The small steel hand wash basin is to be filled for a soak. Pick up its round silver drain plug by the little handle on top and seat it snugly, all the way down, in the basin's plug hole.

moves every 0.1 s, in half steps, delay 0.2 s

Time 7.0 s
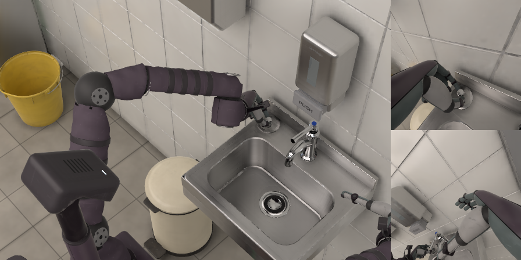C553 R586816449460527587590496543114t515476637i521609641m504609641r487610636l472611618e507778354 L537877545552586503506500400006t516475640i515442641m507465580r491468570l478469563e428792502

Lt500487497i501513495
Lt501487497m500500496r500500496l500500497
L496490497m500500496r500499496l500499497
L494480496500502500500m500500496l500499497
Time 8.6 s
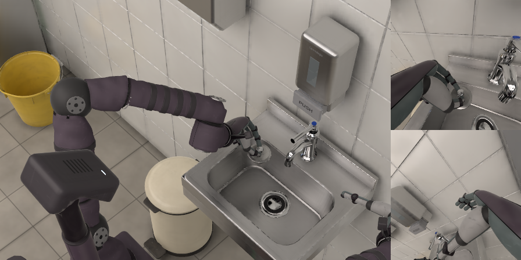C553 R586816449460527587590496543114t515476637i521609641m504609641r487610636l472611618e507778354 L530879514550586490481500402005t515473639i515444640m507463566r491464557l477465552e420784491

L509532469
L505518482
hold
hold
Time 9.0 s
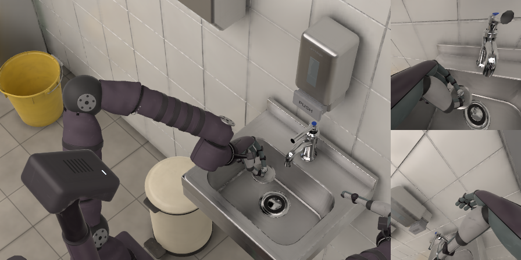C553 R586816449460527587590496543114t515476637i521609641m504609641r487610636l472611618e507778354 L532886506549586487474500403005t515473639i515444640m507463566r491464557l477465552e424786494

hold
L499500498
L507512488500504500500
L517526476500508500500e525518524
L525542465500514500500
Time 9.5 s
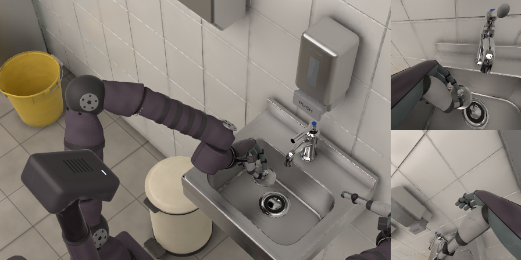C553 R586816449460527587590496543114t515476637i521609641m504609641r487610636l472611618e507778354 L532887505549586487474500403005t515473639i515444640m507463566r491464557l477465552e425786494

L530554461500516500500
L528560462499514498500
L525562465499512498500
L516560474499508498500
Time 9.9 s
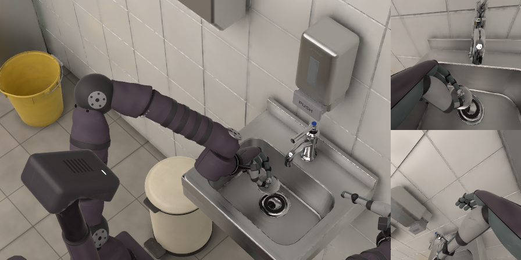C553 R586816449460527587590496543114t515476637i521609641m504609641r487610636l472611618e507778354 L536894500548586483467500406005t515473639i515444640m507463566r491464557l477465552e432791499

L513554480502506499500
L505546488502504499500
L503538492
L500528496
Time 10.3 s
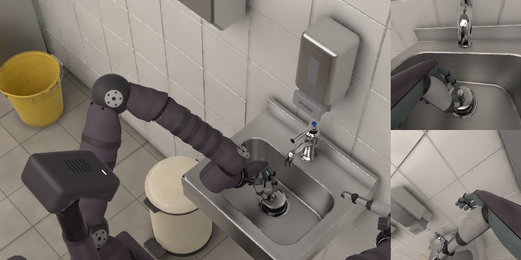C553 R586816449460527587590496543114t515476637i521609641m504609641r487610636l472611618e507778354 L539903496548586480463500407005t515473639i515444640m507463566r491464557l477465552e438796503

L499518498
hold
hold
hold
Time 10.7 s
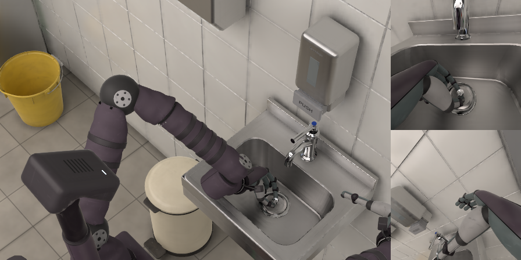C553 R586816449460527587590496543114t515476637i521609641m504609641r487610636l472611618e507778354 L540908495548586481462500408005t515473639i515444640m507463566r491464557l477465552e442799505

L498502501t500491498i501509497l500499500
L498500501t500497499i500503499
Lt500501500i500499500l500501500
L498498501t500503500i500497500l500501500
Lt500505500i500495500
L497492499t499517500i500482500m500502506r500502505l501501504
L496482500t500520500i501480501m500503509r500502506l501502506
